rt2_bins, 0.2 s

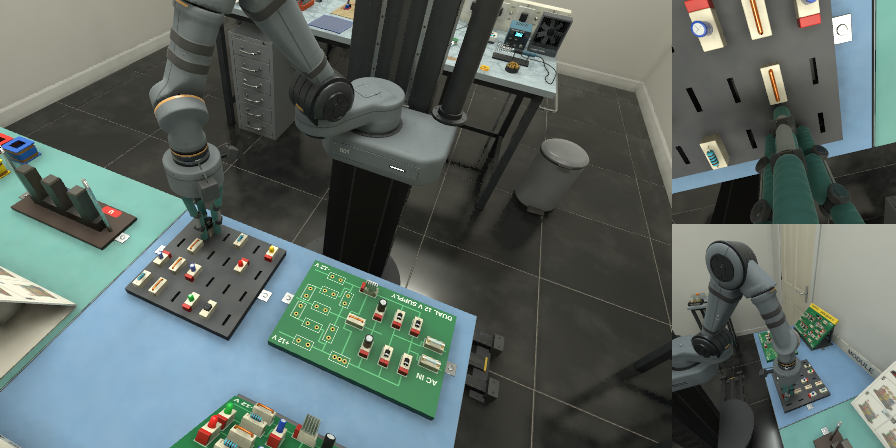R 430 -225 833, 0 0 -100, 50 -87 0, 19. Base. Camera 843 193 1466, -65 -20 -73, -39 92 9

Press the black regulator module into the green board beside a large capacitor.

0 128 128 128 128 128 128 254 128 128 128
